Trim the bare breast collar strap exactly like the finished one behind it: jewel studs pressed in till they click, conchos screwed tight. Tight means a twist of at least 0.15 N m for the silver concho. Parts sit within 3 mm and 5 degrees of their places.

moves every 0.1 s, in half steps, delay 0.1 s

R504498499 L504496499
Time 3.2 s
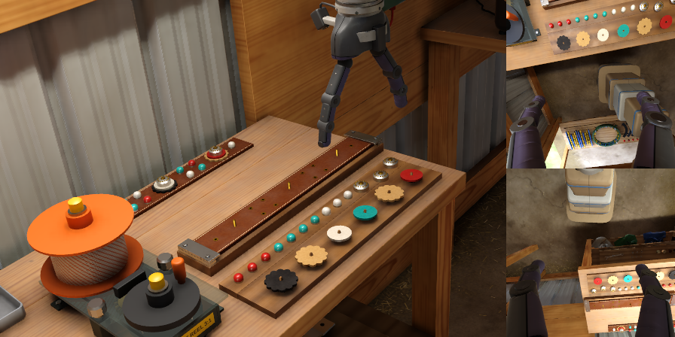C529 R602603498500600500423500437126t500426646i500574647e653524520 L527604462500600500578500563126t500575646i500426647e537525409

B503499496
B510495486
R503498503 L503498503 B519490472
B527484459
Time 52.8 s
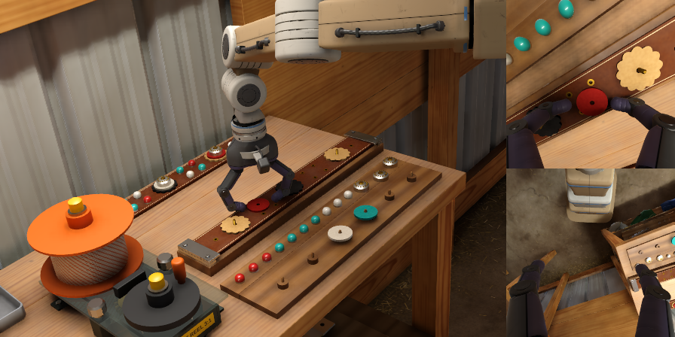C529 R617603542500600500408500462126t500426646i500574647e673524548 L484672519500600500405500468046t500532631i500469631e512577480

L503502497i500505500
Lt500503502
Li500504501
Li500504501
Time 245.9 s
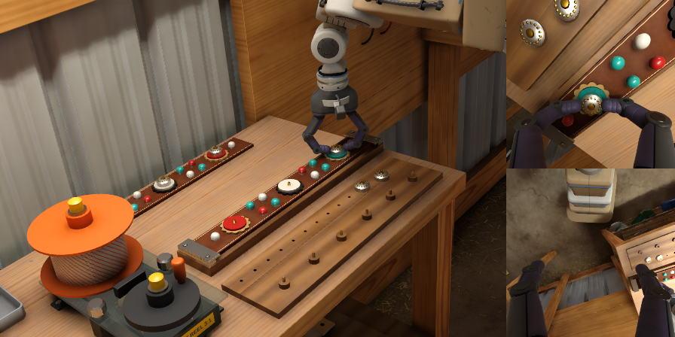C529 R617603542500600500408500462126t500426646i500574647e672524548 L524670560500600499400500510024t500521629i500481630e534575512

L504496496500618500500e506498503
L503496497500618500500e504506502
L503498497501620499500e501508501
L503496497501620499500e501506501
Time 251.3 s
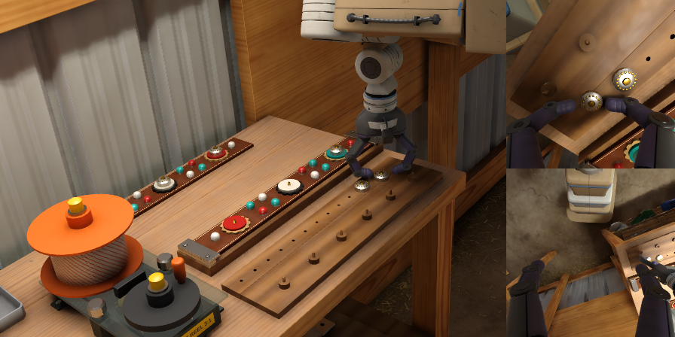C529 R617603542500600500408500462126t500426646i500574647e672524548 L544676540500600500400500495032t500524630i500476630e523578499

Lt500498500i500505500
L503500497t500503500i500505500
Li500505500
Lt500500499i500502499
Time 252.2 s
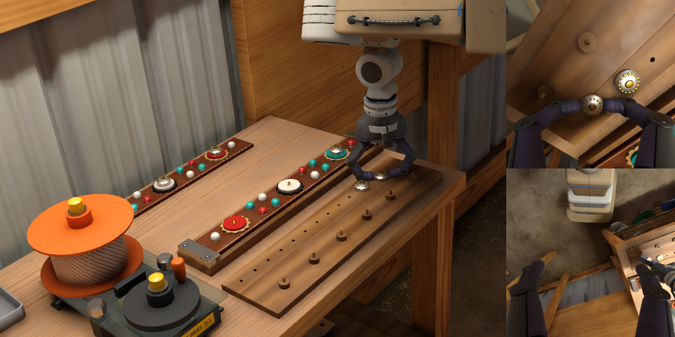C529 R617603542500600500408500462126t500426646i500574647e672524548 L544676540500600500400500495026t500523630i500481630e523579499

L504492499
L503482500500498500500
L499464499500486500500
L492450497500466500500
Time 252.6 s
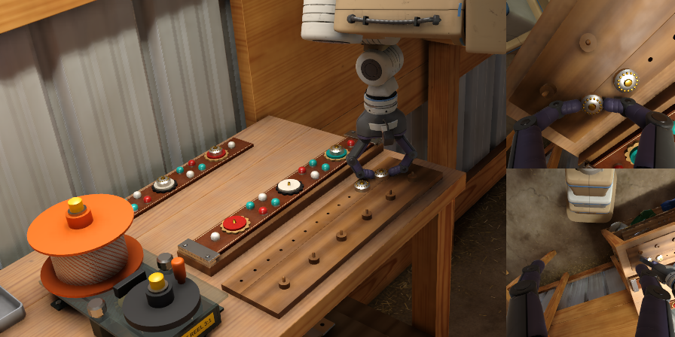C529 R617603542500600500408500462126t500426646i500574647e672524548 L544673540500600500400500492026t500523630i500481630e522577499

L479442495500432500500
L464442493500400500500e484462479
L450456489500380500500e486458475
L438474489500376500500e484474474
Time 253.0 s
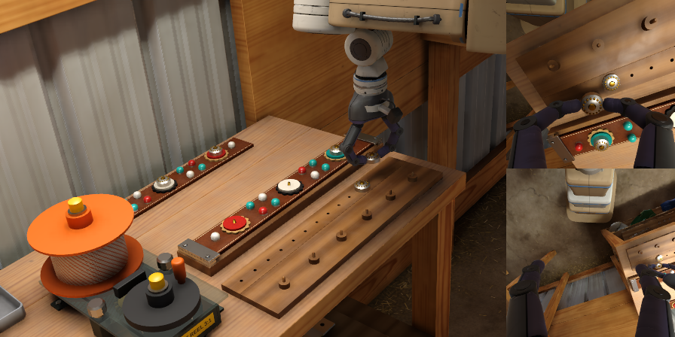C529 R617603542500600500408500462126t500426646i500574647e672524548 L537663539500600501423501436026t500523630i500481630e519570494

L433488486499376501500e481500474
L433492486499378501500e484506477
L433498486499378501500e489502483
L433498486500378500500e492500483
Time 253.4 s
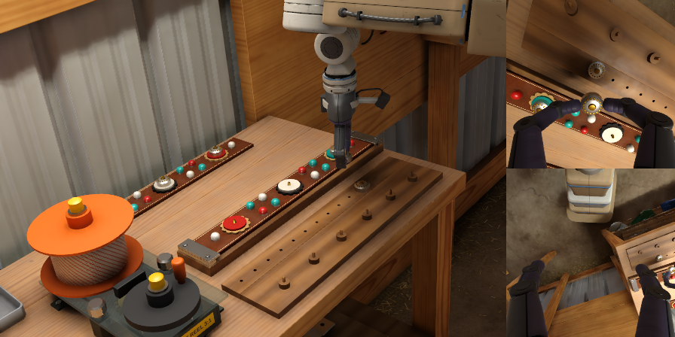C529 R617603542500600500408500462126t500426646i500574647e673524548 L522662536500600500499500400026t500523630i500481630e516570488

L431496487501378501500
L433496486500380503500
L431496484500376503500
L436496486501380501500
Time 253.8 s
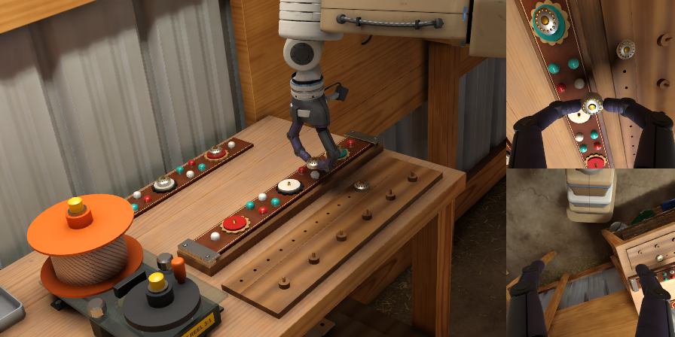C529 R617603542500600500408500462126t500426646i500574647e673524548 L508662534500600500576500435026t500523630i500481630e514572485

L448496488501398501500
L462496491499422501500
L482496495499454501500
hold
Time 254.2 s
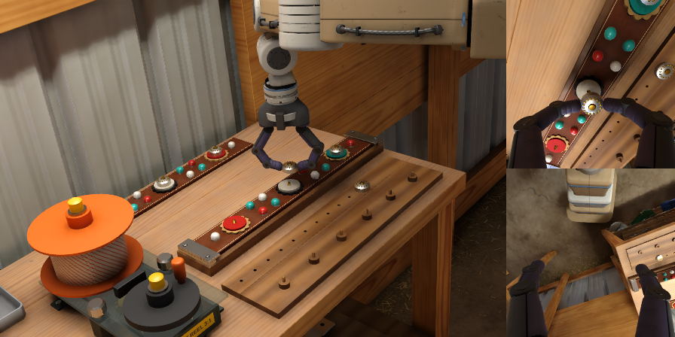C529 R617603542500600500408500462126t500426646i500574647e673524548 L499662532501600500599499487026t500523630i500481630e514575485

hold
hold
L501512499
L500526500
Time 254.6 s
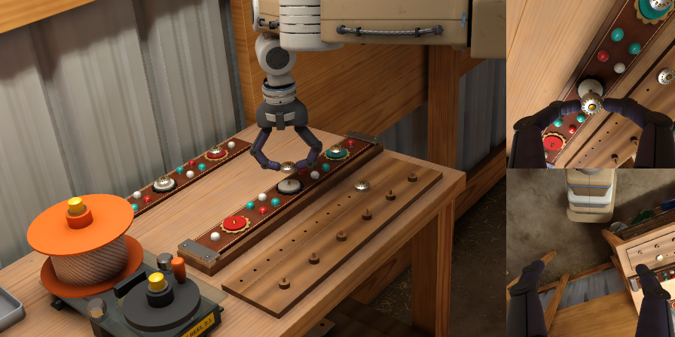C529 R617603542500600500408500462126t500426646i500574647e673524548 L498663532500600500599500488026t500523630i500481630e514575485

L503530500
L503522500
L504514499
L503510497e505502506
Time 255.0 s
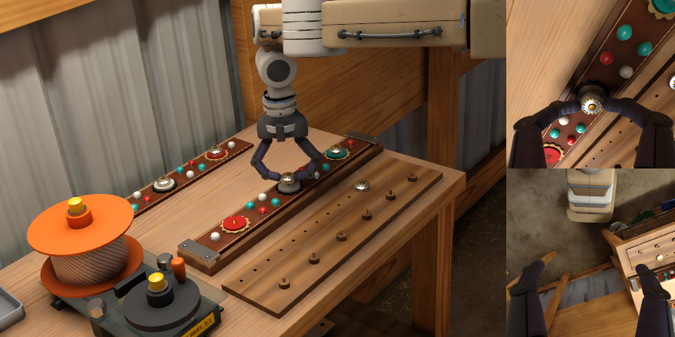C529 R617603542500600500408500462126t500426646i500574647e673524548 L498669533500600500599500488026t500523630i500481630e515578486

hold
hold
L504496499
hold
L504496499500508500500t500496498i500505498
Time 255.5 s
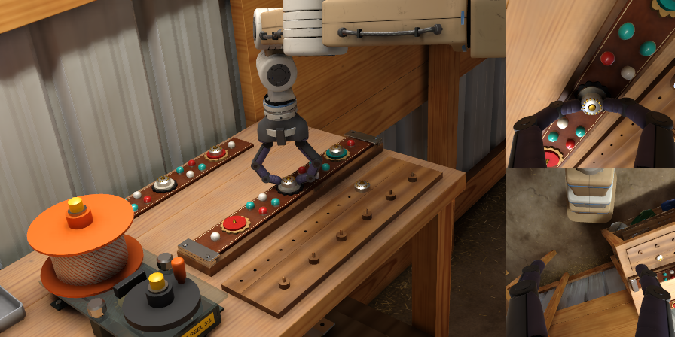C529 R617603542500600500408500462126t500426646i500574647e673524548 L498670533500600500599500487026t500523630i500481630e515578486

L504498499500546500500t500494497i500508497
L504498499500590500500t500493497i500510496
L504496499500614500500t500493497i500511496
L504496499501620499500
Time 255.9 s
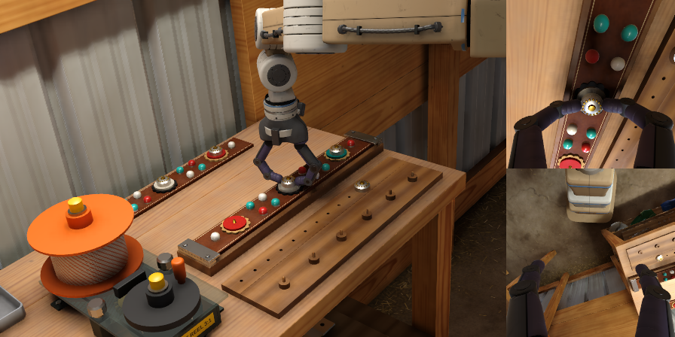C529 R617603542500600500408500462126t500426646i500574647e673524548 L499670533500600500580500440024t500523629i500482630e515577487

L504498499501620499500i500510496e504482510
L504498499500620500500
L504496499500620500500
L504496499500618500500e502500509
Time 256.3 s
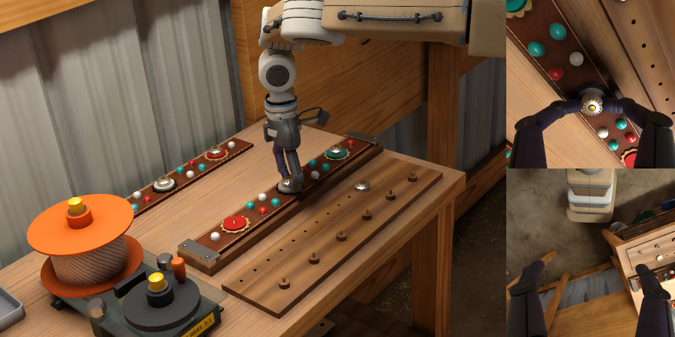C529 R617603542500600500408500462126t500426646i500574647e673524548 L499670533500600500509500400024t500523629i500482630e516573488

L504496499500622500500
L503498497500622500500e503502506
L504498499500622500500
L504496499500622500500e503506503
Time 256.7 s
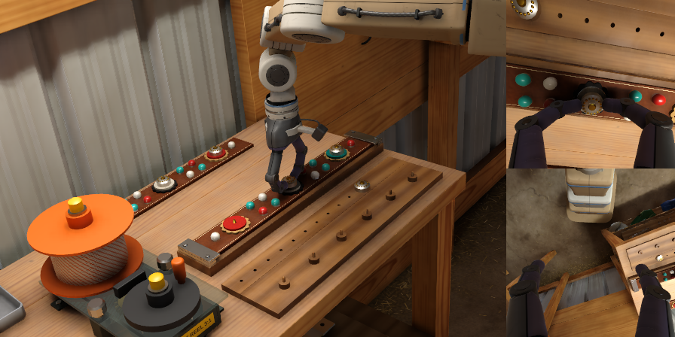C529 R617603542500600500408500462126t500426646i500574647e672524548 L499670533500600500430500428024t500522629i500482630e516572488

L504496499500618500500
L504498496501618499500e500504500
L504498496500618500500e500508500
L503498497500620500500
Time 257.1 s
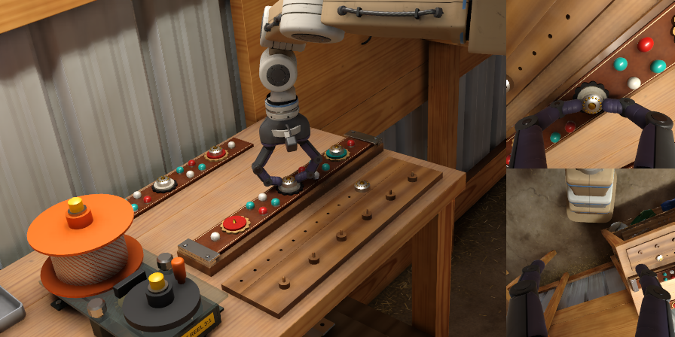C529 R617603542500600500408500462126t500426646i500574647e672523548 L499670533500600500400500503023t500522629i500482630e515572487

L503500494500620500500t500496499i500508497e501502504
Re497500497 L503500497500620500500t500498500i500505498e503504506
L502502496500620500500e501508504
L502502496499622501500
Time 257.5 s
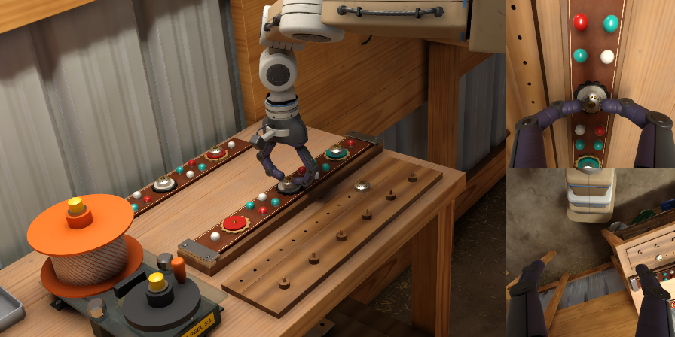C529 R617604542500600500408500462126t500426646i500574647e672524548 L499670532500600500435500576023t500521628i500482630e515572487

L500502497500622500500e503504506
L500502497500622500500e501508504
L501502499500620500500
L501500499499620501500e502506509
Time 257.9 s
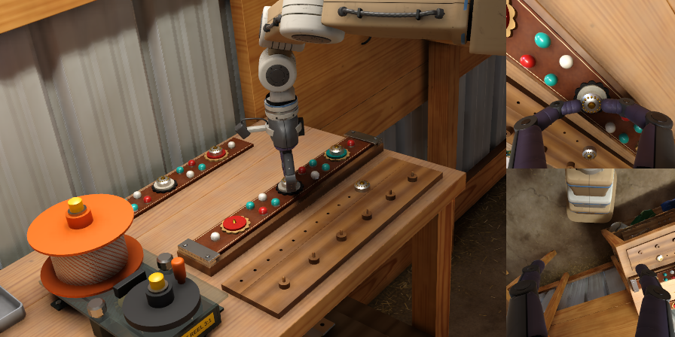C529 R617603542500600500408500462126t500426646i500574647e672524548 L499670532500600500515500599023t500521628i500482629e515572487

L500500500499620501500
L500502500500622500500t500498501e503508506
L501502501500622500500
L503502500500614500500
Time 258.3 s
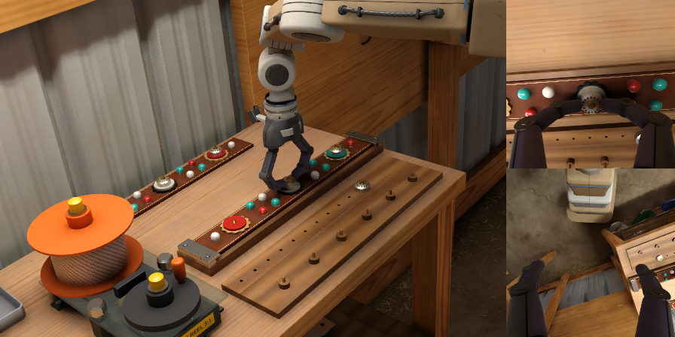C529 R617603542500600500408500462126t500426646i500574647e672524548 L498669532500600500583500555023t500521629i500482629e515572487

L503502500500576500500
hold
hold
hold
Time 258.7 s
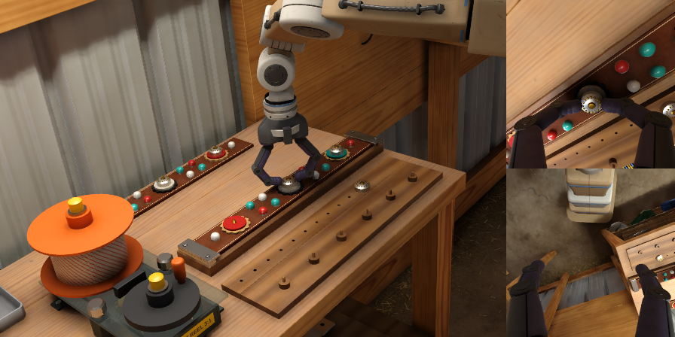C529 R617603542500600500408500462126t500426646i500574647e672524548 L498669532500600501597500524023t500521629i500482629e516570488

Lt500499500i500503500
Lt500500499i500501500
Lt500502500i500498500
Lt500505500i500495500
Lt500504501
hold
L504496496500500500500i500498501
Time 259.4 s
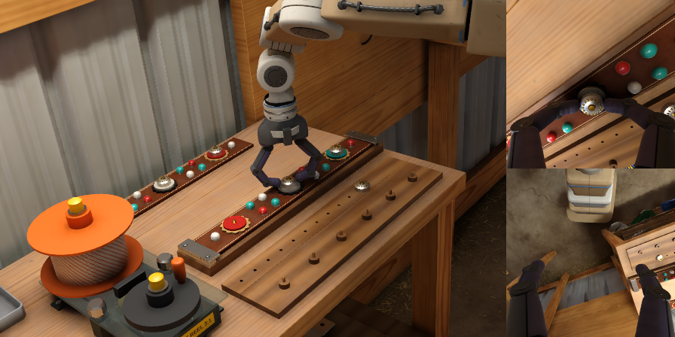C529 R617603542500600500408500462126t500426646i500574647e673524548 L498670533500600500597500524031t500526629i500478629e516571488

Li500498501
L503496497500476500500t500500501i500498501
L504496499500430500500
L506496497500396500500
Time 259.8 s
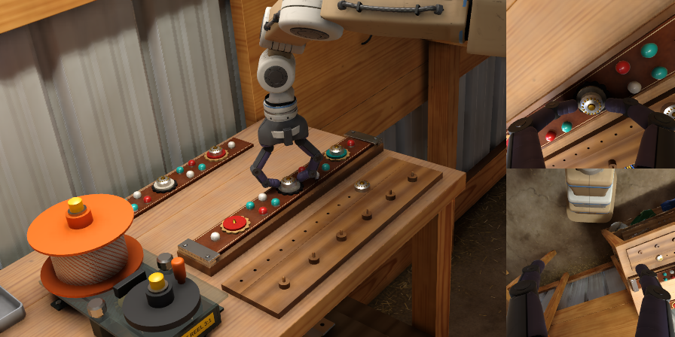C529 R617603542500600500408500462126t500426646i500574647e673524548 L498670532500600500594500535034t500526630i500476630e516572488

L504496496499384501500
L503496497499384501500
L504496499500380500500
L504496499500380500500
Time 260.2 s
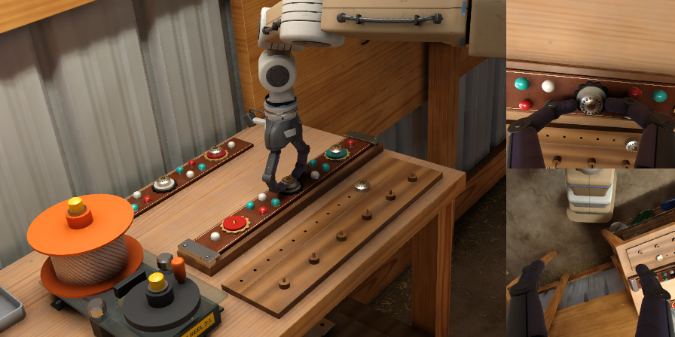C529 R617603542500600500408500462126t500426646i500574647e673524548 L499670532500600500539500592034t500526630i500475630e515575487

L504496499500382500500
L504498499499384501500
L504496499499380501500
L506496497500380500500
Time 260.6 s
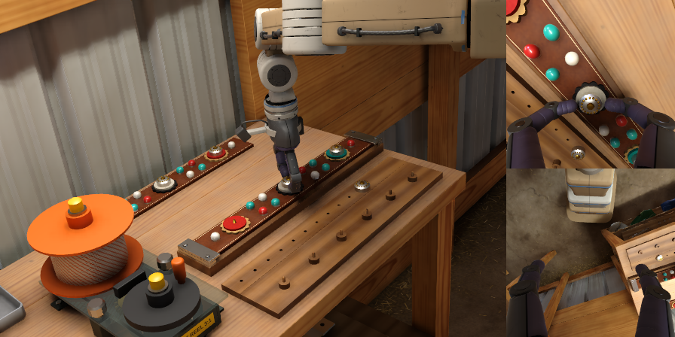C529 R617603542500600500408500462126t500426646i500574647e673524548 L499670532500600499458501591034t500526630i500475630e515579486

L504496496501382501500e499504501
L503498497501382501500
L503496500500382500500e504498510
L504496499500382500500
